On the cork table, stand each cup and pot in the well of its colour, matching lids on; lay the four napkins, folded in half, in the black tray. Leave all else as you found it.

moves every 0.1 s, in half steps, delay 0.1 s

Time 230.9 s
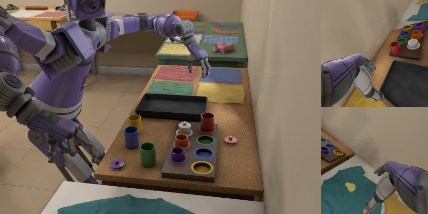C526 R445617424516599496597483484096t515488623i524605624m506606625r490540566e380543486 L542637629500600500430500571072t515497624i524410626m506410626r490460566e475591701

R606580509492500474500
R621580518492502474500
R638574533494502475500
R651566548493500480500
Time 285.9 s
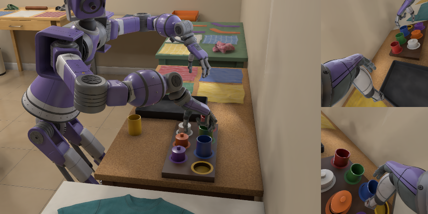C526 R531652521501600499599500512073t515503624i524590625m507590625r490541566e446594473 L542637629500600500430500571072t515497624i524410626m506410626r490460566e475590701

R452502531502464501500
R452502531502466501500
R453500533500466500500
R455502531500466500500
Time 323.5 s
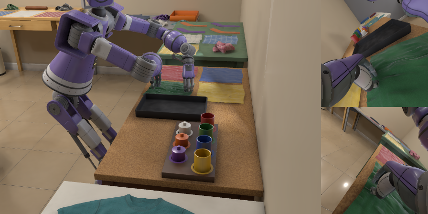C526 R487679688500600502519498598007t516539622i521560624m504563624r487560622e480617591 L533679678500600498501502600011t515462623i521438625m504434625r488439622e488611754

Rt499492502i500504501m500502501r500499500 Lt500505501i500499500m500501500r499500500
Rt500501500i500499500m499500500r500495500 Lt500496500i500502500r500504500
Rt501508498i500494499m500498499 Lt501489497i500507498m500503499
Rt501512497i500492498m500497499 Lt502482494i500510497m500505498
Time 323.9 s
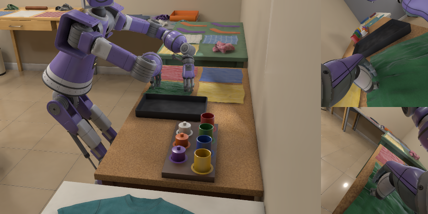C526 R487679689501600502519498598014t515534623i521563625m504564625r487561622e480617591 L533679678500600498501502600016t515467623i521437625m504435625r487438622e488611754

Rt501510497 Lt501485495
Rt501512496i500492498m500496499 Lt501486494i499508497m500505498
Rt501510496i499493498m500496499r500499500 Lt499512505i500495503m500498502
Rt501509497 Li500497503m500501503
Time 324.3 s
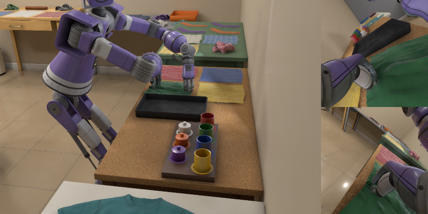C526 R487679689500600502519498598000t516544621i521557624m504561624r487558622e480618591 L533679678500600498501502600000t516453620i521444623m504440623r488440622e487611754

Rt501507497m500498500r500498500 Lt500508503i500496502m500497502r500502500
Rt501505498i500494498r500498500 Lt501491497i500502499m500502499r500503500
Rt501503499i500495499 Lt499504501i500497501m500501500r500499500
Rt501511496i500491497m500498499 Lt499499502i500502501m500503501r500505500
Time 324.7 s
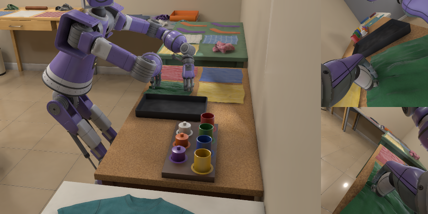C526 R487679689500600502519498598000t516544621i520557624m504558624r487557622e480618591 L533679678500600498501502600005t516461623i521443624m504439625r488442622e487611754

Rt503519491i499486495m500495498r500499500 Lt499502502m500503501r500505500
Rt503520490i499485494 Lt500499501i500503500m500504500
Rt503520490m501495498r500499500 Lt500496500i500505500m500505500r500506500
Rr500499500 Lm500505500r500505500
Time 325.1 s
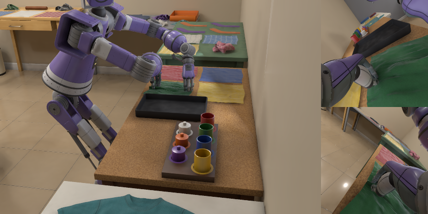C526 R487679689500600502519498598000t515545621i520557624m504556623r487555622e480618591 L533679678500600498501502600000t515459624i521445625m504443625r488447622e488611754

Rm501495498r500499500 Lt499496500i500505500m500505500r500505500
Rt503520490i500484494r500499500 Lt499496500i500506499m500505500
Lt499495500m500505500
Rt503521490r500499500 Li500504499m500503500
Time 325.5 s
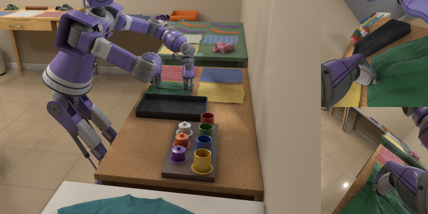C526 R487679689500600502519498598000t515545621i520557625m505556623r488554622e480618591 L533679678500600498501502600000t515457625i521447626m504449626r488452622e488611754

Rm500494498 Lt501485495i499512496m500505498
Lt502474489i498519492m500507496
Rt503521489i500483493r500499500 Lt504465483i497523489m501510494
Lm501509495
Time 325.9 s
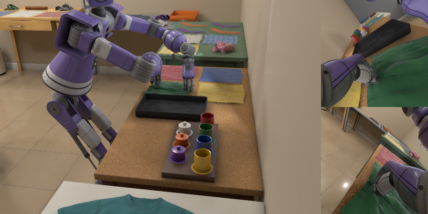C526 R487679689501600502519498598000t515545622i520557625m505556624r488553622e480617590 L533679678500600499501501600000t515455625i522448626m504452625r488453622e487611754

Rt503522489 Li498523489
hold
Lt505469484
hold
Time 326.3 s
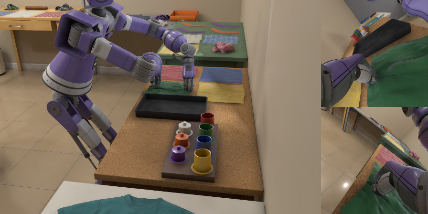C526 R487679689500600502519498598000t515545622i520557625m505556624r488553622e480617590 L533679678500600498501502600000t514453624i522449626m503453625r488453622e488611754

Rm500493497
hold
hold
Ri500482493r500499500
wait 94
L497500500
L497494500t505471485i497521490
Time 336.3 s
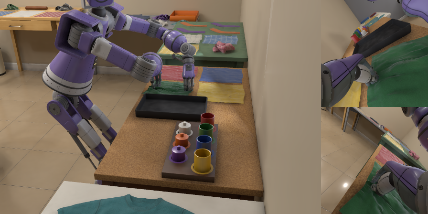C526 R488679689501600502519498598000t516545622i522557625m504554624r488552622e480617590 L533679678500600498501502600000t514452624i522449626m503453625r488453622e488611754

L500490500t503484492i498511495m501499498r499493501
L501488498t502512500i500490500m500482501r499481501
L498492499497502500500t501528501i501479500m500473501r498469501
L498496499494502501500t501531501i501477499m500475501r500478500
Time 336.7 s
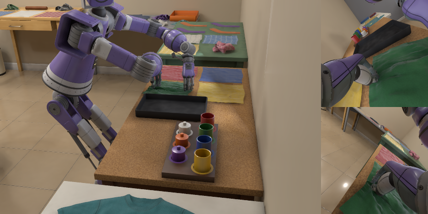C526 R488679689501600502519498598000t516546622i522557625m504554624r488552622e480617590 L533677678500600498501502600000t515455623i522444626m503444625r487441623e487611755

L498500499494500501500t500524500i499482499m501485500r501490498
L498500496i498491499m501493499r501495498
L496500495m500497500r501497499
Lt500502500
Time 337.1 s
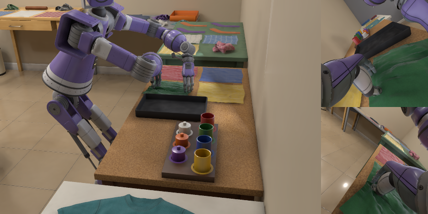C526 R488679689501600502519498598000t516546622i522557625m504554624r488552622e480617590 L532677677500600495501505600046t515483624i521422625m504423625r487423621e487611755

L498502496
L498502496
L498500496
L497500498
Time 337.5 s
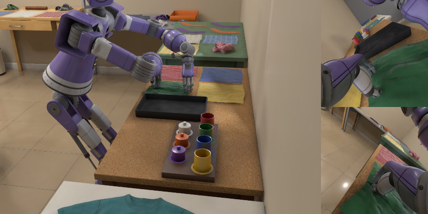C526 R488679689501600502519498598000t516546622i522557625m504554624r488552622e480617590 L532677677500600495501505600048t515485624i521422625m504422625r488422621e487611755

L497500498
L497500498
L498500496
hold
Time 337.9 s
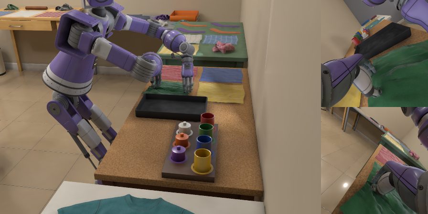C526 R488679689501600502519498598000t516546622i522557625m504554624r488552622e480617590 L531677676500600495501505600048t515485624i521422625m504422625r488422621e487611755

L500506497
L500508500
L500510500
L500510500
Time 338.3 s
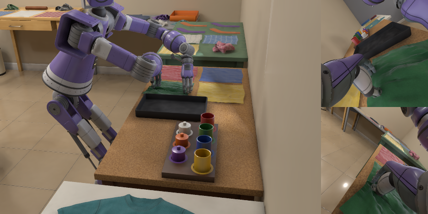C526 R488679689501600502519498598000t516546622i522557625m504554624r488552622e480617590 L531678676500600495501505600048t515485624i521422625m504422625r488422621e487612754

L500510500
L500508500
hold
hold
hold
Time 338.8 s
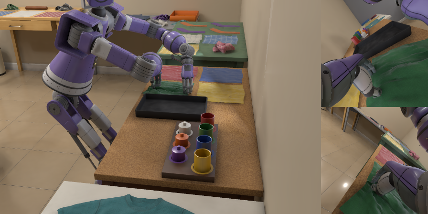C526 R488679689501600502519498598000t516546622i522557625m504554624r488552622e480617590 L531679675500600496501504600049t515485624i521422625m504422625r488422621e487612754

Lt500497500i500503500m500503500r500502500
Lt500493500m500502500r500505500
Lt500487498i500506499m500503499r500505500
Lt501481497i500508499m501504499r500505500
Rt503522489 L498508499t501480497i500509499m501505499
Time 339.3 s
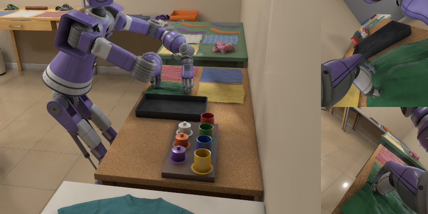C526 R488679689501600502519498598000t516546622i522557625m504554624r488552622e480617590 L531679676500600496501504600044t515484624i521425625m504424625r488425622e487612754

Lt501482496i500509498m500506499r500503500
Lt501491498i500506499m500505499r500505500
Lt500499500i500502500m500504500r500506500
Lt499505503i500499502m500502501
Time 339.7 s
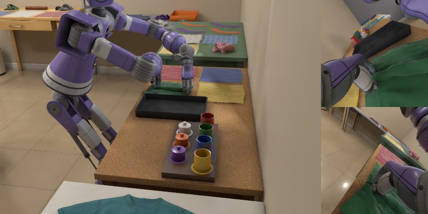C526 R488679688501600502519498598000t516546622i522557625m504554624r488552622e480617590 L531679675500600495501505600014t516462620i521436623m504431624r488431622e487613754

Rt502522488 Lt499507503i500498501r500503500
hold
Lt499508502i500496501m500499501r500498500
Lt499511502i500495501m500498501r500495500
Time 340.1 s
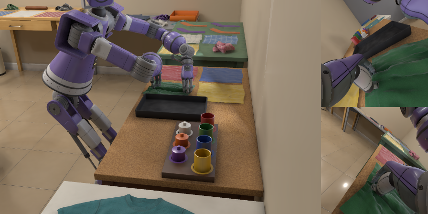C526 R488679688501600502519498598000t516546622i522557625m504554624r488552622e480617590 L531679675500600495501505600017t516465622i521435624m504432625r488435622e487613754

Lt499512502r500494500
Lt499513502m500497500
Lt499513502
Lt499507502i500502500m500501500r500502500
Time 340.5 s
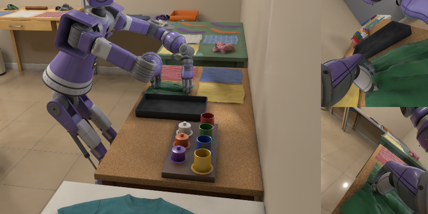C526 R488679688501600502519498598000t516546622i522557625m504554624r488552622e480617590 L531679675500600495501505600025t515470623i521430625m504430625r488429622e487612754

Lt500501501r500505500
Lt500495500i500504499m500503500r500506500
Lt501491498i500505498m500503499
Lt499505501i501500500m500501500r500498500
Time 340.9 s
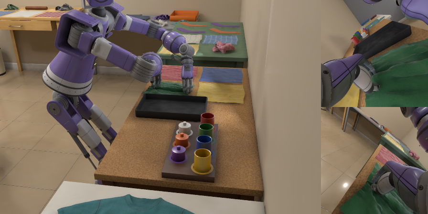C526 R488679689501600502519498598000t516546622i522557625m504554624r488552622e480617590 L531679675500600495501505600024t515470623i521432625m504431625r488433622e487612754

Lt499507501
Lt499509502
Lt499509502
Lt499509502
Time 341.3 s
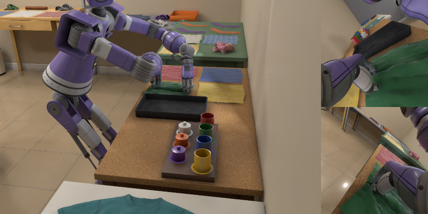C526 R488679688501600502519498598000t516546622i522557625m504554624r488552622e480617590 L531679675500600495501505600023t515470623i521432625m504432625r488431622e487612754

Lt499503501i499502500m500503500r500503500
Lt500499500m500501500r500506500
Lt501492498i499505499m500503499
Lt501488497i500507498m500503499r500504500
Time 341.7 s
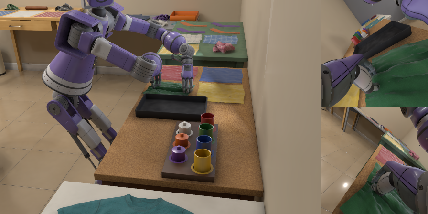C526 R488679689501600502519498598000t516546622i522557625m504554624r488552622e480617590 L531679675500600495501505600021t515470623i521434625m504434625r488435622e487612754

Lt501486496i500508498m500504499r500502500
Lt502479493i500511497m500506498r500502500
Li500509497m500506498r500502500
Li500507498m500506499r500503500
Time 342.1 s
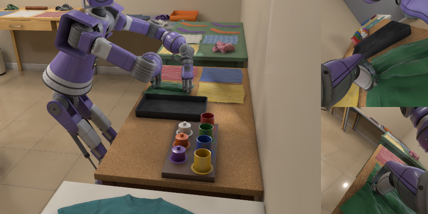C526 R488679689501600502519498598000t516546622i522557625m504554624r488552622e480617590 L531679675500600495501505600000t517455620i521442623m504438623r488438622e487613754

Lt501488495i499510497m500505499r500503500
Lt501487494m500504499r500503500
Lt502484493i499513496m500504499r500503500
Li500513495m500504499r500503500
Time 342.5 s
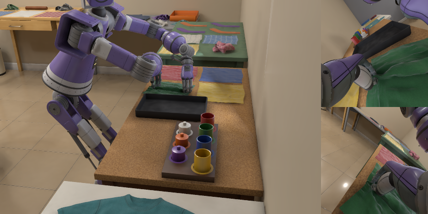C526 R488679689501600502519498598000t516546622i522557625m504554624r488552622e480617590 L531679676500600495501505600000t516454620i520442624m504444622r488442622e487613754

Lt502483492i500514495
Lt502482491i500515494m500504499r500502500
Lr500502500
hold
Lm501504499
R498498499 L500498500t502482491i498516494r500501500
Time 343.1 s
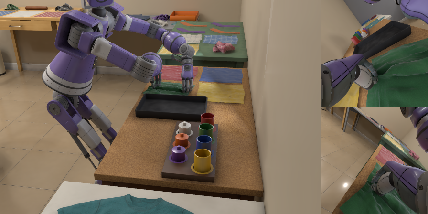C526 R488679689501600502519498598000t516546622i522557625m504554624r488552622e480617590 L531679676500600495501505600000t517453620i522442624m504446622r488446622e487613754

R498490499 L500490500
R500480500 L500480500
R499474502i498482492 L500472500t502481491i500517494r500501500e502480507
R500472500 L500472500m500504499
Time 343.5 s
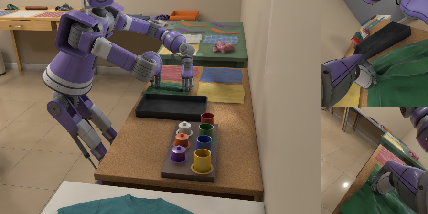C526 R487677688500600502519498598000t516546622i522557625m504554624r488552622e480616590 L531677676500600495501505600000t516453620i520442625m504447623r488446622e487612755

R500472497 L500472500r500501500
R501466496 L501468498t502481490i498518493m500505498r500501500
R499460494e508470493 L500460497503500500500t502480490m500506498r500502500
R499454492 L500454497
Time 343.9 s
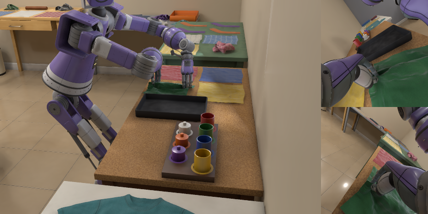C526 R487671688501600502519498598000t516546622i521557625m504554624r488552622e481613589 L531671676500600495501505600000t517452621i523443625m504447623r488447622e487608756

R496454489 L500452497i496518492
R496452489497500500500 L499452494502500501500i496519492r500501500
R498450489 L499450494t502480490r500501500
R498452489 L501450496503500500500
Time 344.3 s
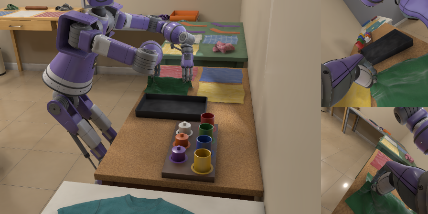C526 R487661686501600501519499598000t516546622i521557625m504554624r488552622e482606587 L531661675500600497501503600000t517452621i523442626m504448624r488449622e488604757

R498452489 L500450497503500500500m501505497
R497450488 L501450496t501480489r500501500
R498452489 L498452496502500501500i495520492
R497462490e503468492 L500460497m500506497
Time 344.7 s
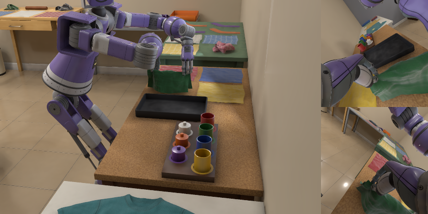C526 R486651684501600501519499598000t516546622i521557625m504554624r488552622e483600585 L531651674500600499501501600000t518451621i525442626m504448624r488450622e489600757

R499472494499500502500 L500472497502500501500e507480498
R498482496 L501484498i500521491
hold
hold
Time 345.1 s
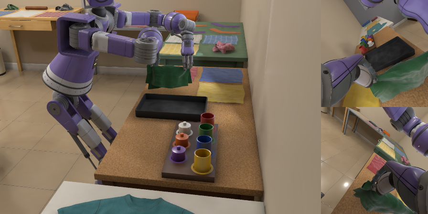C526 R486645682500600500519500598000t516546622i521557625m504554624r488552622e483595583 L531644674500600500501500600000t517451621i522442626m503449623r488451622e490596757

L500500500i491516492
Li490515493
Lt502481490
L500500500501500498500i496518492
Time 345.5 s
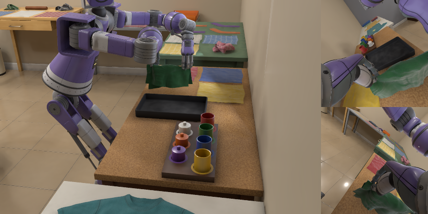C526 R486644682500600500519500598000t516546622i521557625m504554624r488552622e483595583 L531644674499600500501500600000t515450620i524444625m503448624r488451622e490596756

hold
Li498520491
hold
hold
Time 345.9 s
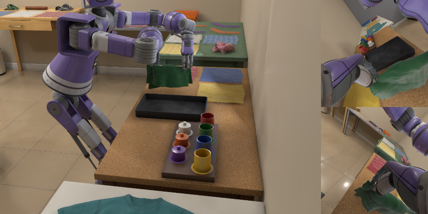C526 R486645682500600500519500598000t516546622i521557625m504554624r488552622e483595583 L531644674500600500501500600000t516450621i525443626m503447624r488451622e490596756

Li494518492
hold
hold
Li494518492
